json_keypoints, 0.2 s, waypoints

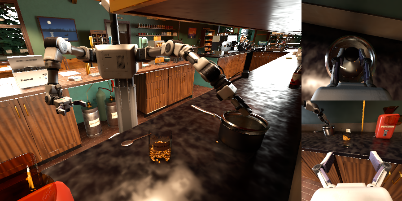R 689 -62 128, 50 86 -4, 86 -51 0, 96. L 753 721 155, 44 62 -64, 82 -58 0, 39. Camera 1312 348 434, -92 -5 -39, -5 100 -2
{"right": {"points": [628.5, -165.5, 132.9, 639.0, -32.7, 128.4, 739.1, -91.3, 128.1]}, "left": {"points": [700.2, 646.0, 232.1, 777.5, 703.9, 155.0, 729.1, 738.1, 154.8]}}

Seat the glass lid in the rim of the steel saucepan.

{"right": {"points": [628.2, -165.9, 133.1, 638.6, -33.1, 128.6, 738.8, -91.6, 128.5]}, "left": {"points": [699.0, 646.0, 222.4, 772.0, 707.1, 145.5, 732.4, 734.9, 145.3]}}
